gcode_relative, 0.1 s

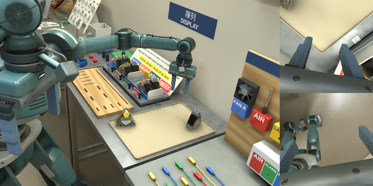R 324 -331 412, 0 0 -100, 0 -100 0, 110. L 510 433 127, -1 0 -100, -98 20 1, 50. Base. Camera 591 -670 725, -20 84 -50, 96 27 7

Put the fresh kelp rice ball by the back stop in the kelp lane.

T2 G91 G1 X19.4 Y-18.3 Z-2.3 A-0.1 B0.1 C-3.0 S49.7
